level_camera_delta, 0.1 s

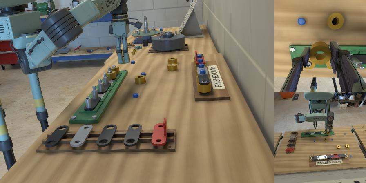R -78 281 1226, 1 100 0, -14 1 -99, 42. Base. Camera 380, -3 33 94, 100 9 0

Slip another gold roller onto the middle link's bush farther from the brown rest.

R468492454500500501489
